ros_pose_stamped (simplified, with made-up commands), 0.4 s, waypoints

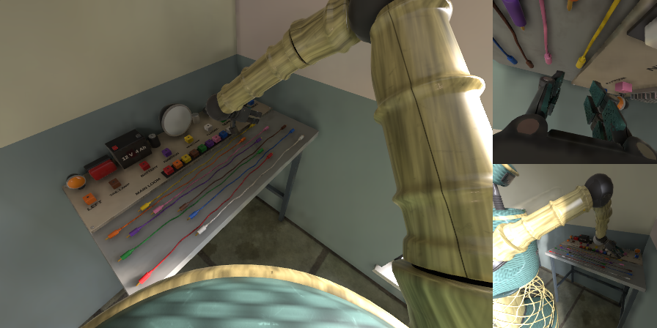R 877 5 66, 68 -47 -57, 59 80 5, 48. Base. Camera 130 3 566, 68 2 -74, 3 -100 0
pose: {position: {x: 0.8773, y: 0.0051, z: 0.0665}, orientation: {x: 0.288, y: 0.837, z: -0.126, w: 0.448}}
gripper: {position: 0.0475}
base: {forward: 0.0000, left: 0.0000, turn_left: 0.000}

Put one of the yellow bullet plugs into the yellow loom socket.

pose: {position: {x: 0.8713, y: -0.0088, z: 0.0482}, orientation: {x: 0.365, y: 0.795, z: 0.021, w: 0.485}}
gripper: {position: 0.0189}
